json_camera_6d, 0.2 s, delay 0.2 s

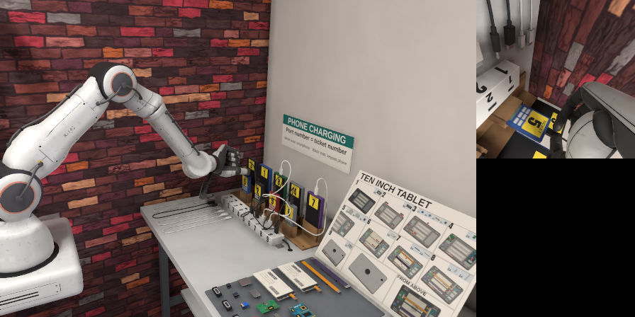R 39 47 1505, 90 16 41, -36 -27 89, 0, tips 21 52 155, 26 81 157, 9 64 89, -15 61 79, -32 59 72. Base. Camera 662, 3 -95 -32
{"arm": {"position": [0.039, 0.047, 1.505], "rotation": [-0.252, 0.950, 0.185, -0.357, -0.269, 0.894], "gripper": 0.000, "thumb": [0.021, 0.052, 0.155], "index": [0.026, 0.081, 0.157], "middle": [0.009, 0.064, 0.089], "ring": [-0.015, 0.061, 0.079], "little": [-0.032, 0.059, 0.072]}, "base": [0.000, 0.000, 0.000]}

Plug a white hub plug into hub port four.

{"arm": {"position": [0.039, 0.047, 1.505], "rotation": [-0.251, 0.950, 0.185, -0.358, -0.269, 0.894], "gripper": 0.008, "thumb": [0.023, 0.046, 0.155], "index": [0.025, 0.087, 0.157], "middle": [0.009, 0.063, 0.099], "ring": [-0.015, 0.058, 0.088], "little": [-0.030, 0.056, 0.080]}, "base": [0.000, 0.000, 0.000]}
